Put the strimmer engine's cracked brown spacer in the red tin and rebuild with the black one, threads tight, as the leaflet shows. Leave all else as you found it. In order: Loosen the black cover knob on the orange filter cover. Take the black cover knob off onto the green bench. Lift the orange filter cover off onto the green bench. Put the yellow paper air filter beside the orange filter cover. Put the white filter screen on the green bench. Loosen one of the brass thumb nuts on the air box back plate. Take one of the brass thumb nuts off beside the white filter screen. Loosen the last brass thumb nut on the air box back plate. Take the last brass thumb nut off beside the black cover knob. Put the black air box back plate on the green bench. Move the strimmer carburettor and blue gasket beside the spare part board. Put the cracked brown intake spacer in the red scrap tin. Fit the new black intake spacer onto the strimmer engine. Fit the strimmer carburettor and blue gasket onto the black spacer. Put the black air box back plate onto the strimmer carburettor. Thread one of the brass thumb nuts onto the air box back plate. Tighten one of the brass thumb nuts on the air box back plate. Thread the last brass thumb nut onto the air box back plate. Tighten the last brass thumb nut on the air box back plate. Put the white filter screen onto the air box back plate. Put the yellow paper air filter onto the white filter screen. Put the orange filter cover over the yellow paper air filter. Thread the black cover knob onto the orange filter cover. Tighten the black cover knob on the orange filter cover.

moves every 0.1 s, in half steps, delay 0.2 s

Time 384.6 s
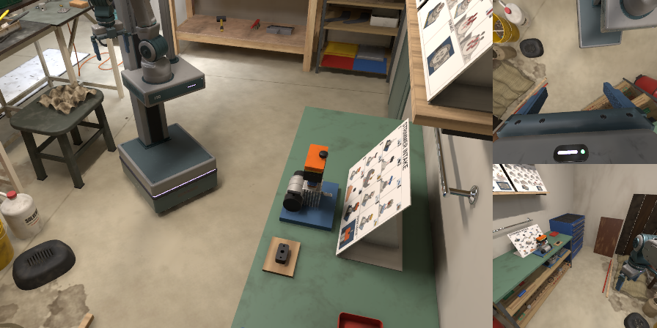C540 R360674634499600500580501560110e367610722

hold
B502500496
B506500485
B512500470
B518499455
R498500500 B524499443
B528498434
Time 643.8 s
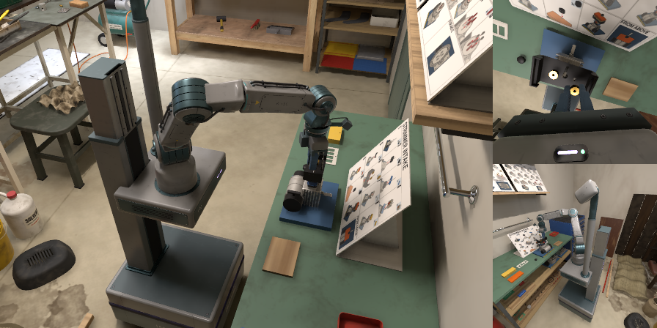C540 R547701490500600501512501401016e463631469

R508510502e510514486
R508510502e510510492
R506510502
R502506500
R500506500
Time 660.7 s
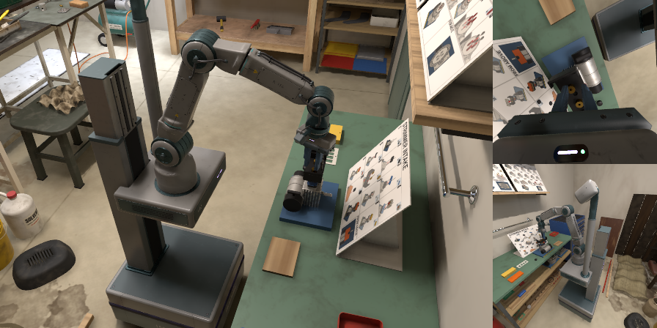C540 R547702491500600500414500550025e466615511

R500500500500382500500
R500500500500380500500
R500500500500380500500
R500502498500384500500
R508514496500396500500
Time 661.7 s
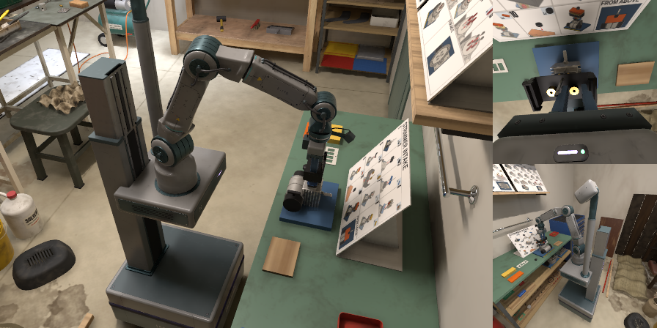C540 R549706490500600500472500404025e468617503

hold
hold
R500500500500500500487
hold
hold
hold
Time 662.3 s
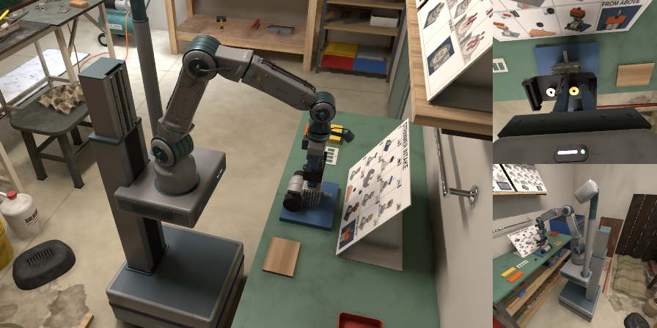C540 R549706490501600500473500404016e467617503

R500500498500518500495
R500500498500552502500
R500500498500584502500
R500500498500604500500
R498500498500616500500
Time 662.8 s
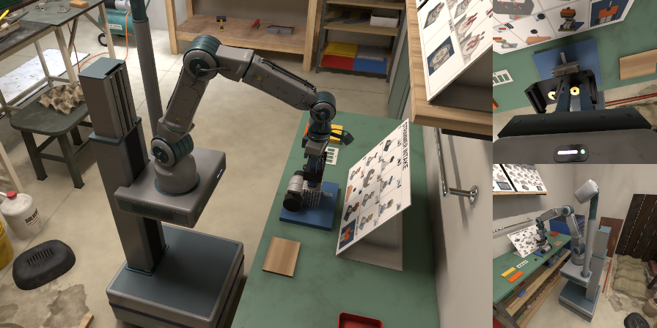C540 R549706490500600500450500413016e468617504

R498500496500620500500
R498500496500620500500
R498500496500620502500
R498500496500620502500
R498500496500620502500
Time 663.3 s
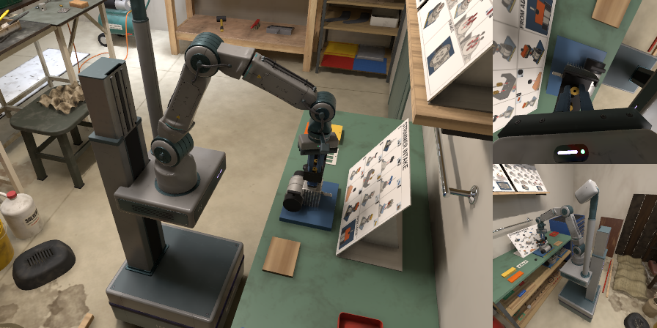C540 R550706490501600500400501500016e468617508

R496500496500622502500
R496500496500622502500
R496500498500620502500
R496500498500620502500
R496500498500620504500
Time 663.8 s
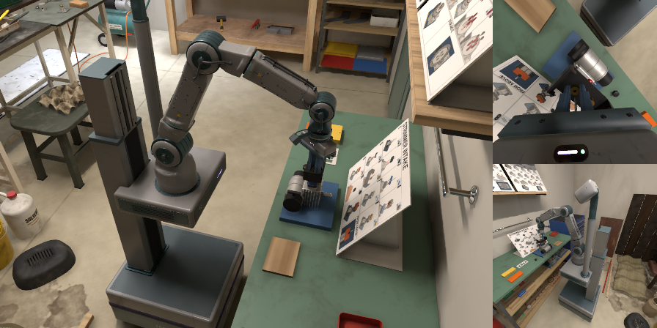C540 R550706490501600500464500593016e469616512

R496500498502620504500
R496500498502620502500
R496500498500620502500
R496500498500620502500
R496500500500620502500
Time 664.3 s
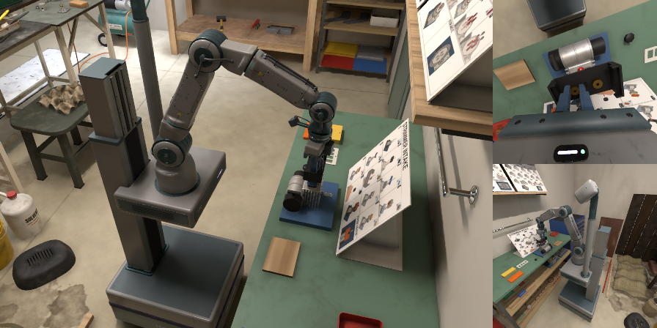C540 R550706490500600500566500575016e471617515

R496500500500620502500
R496500500500620502500
R498500500500620502500e506502522
R498500500500620502500
R498500500500620502500
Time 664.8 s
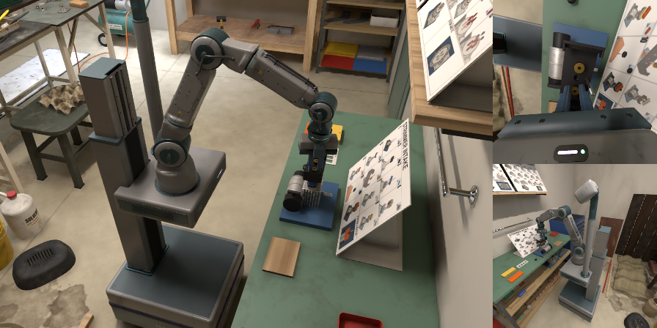C540 R550706490500600500599500487016e471617518

R498500500500620500500
R500500500500620500500
R500500500500620502500
R500500500500612502500
R500500500500596500500
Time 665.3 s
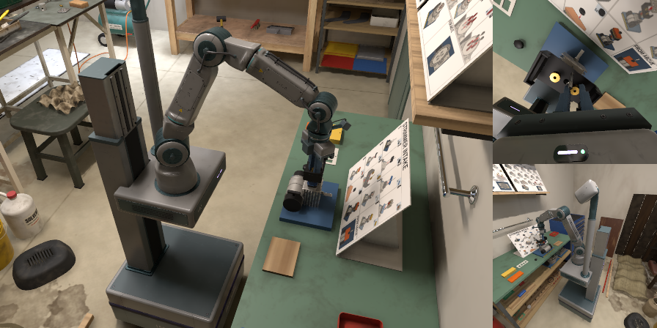C540 R549706490500600500523500403016e473618524

R500498500500568500500
R500498500500532500500
hold
hold
R500498500500500500500
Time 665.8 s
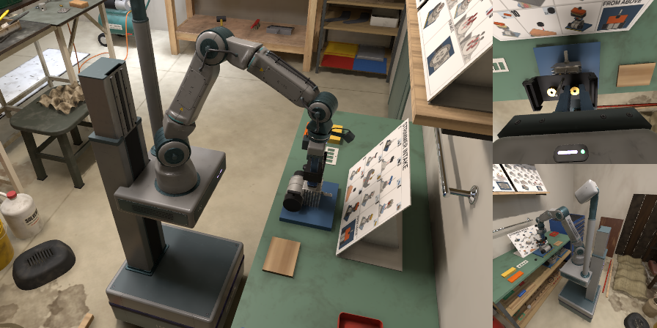C540 R549706490500600500473500404016e474618526

hold
R500498500500500500510
R500498500500500500509
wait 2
R496494500500482500500
R488480502500450500500
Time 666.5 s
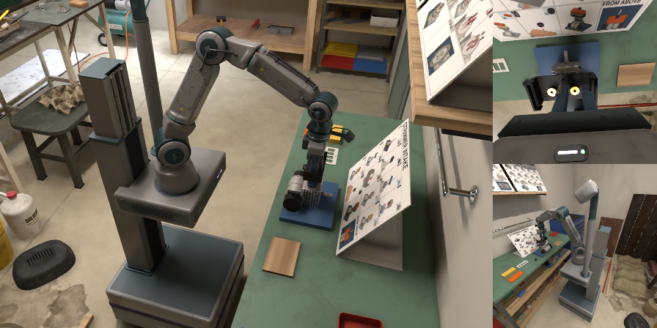C540 R549706490500600500472500404025e474618526

R486476502500418500500
R492484502500396498500
R498496500500384500500
R500500500500382500500
R500500500500382500500
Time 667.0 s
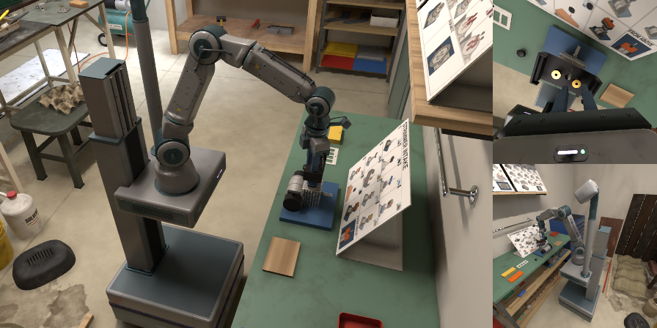C540 R547702491500600500536500407025e470616524

R500500500500382500500
R500500500500380500500
R500500500502380498500
R500500500502382498500
R500498500500382500500
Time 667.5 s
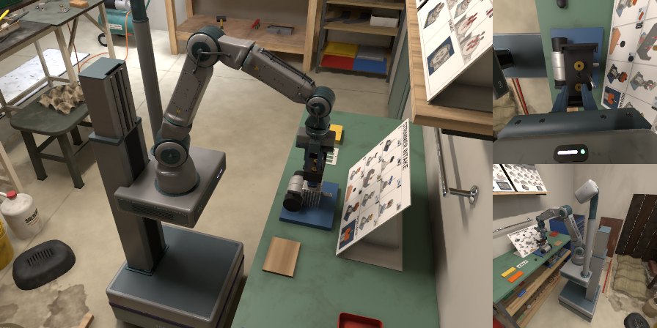C540 R547703491500600500599500489025e469616520

R500498500498382500500
R500500500500382500500
R498500500500380500500
R500500500500380500500
R500500500500382498500
